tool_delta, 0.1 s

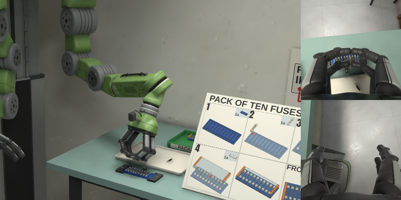R -416 534 1168, 53 82 -19, -51 13 -85, 126, tips 18 -74 147, 18 74 147, -18 74 147, -18 -74 147. L -35 540 1272, -29 88 -38, -80 -1 60, 0, tips 18 7 130, 18 -6 130, -18 -9 130, -18 8 131. Base. Camera 590, 1 26 97, 100 -4 0

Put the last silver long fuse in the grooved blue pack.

R500500500 L520458517505506494500t500499500i500501499m500503499r500498499 B500500500
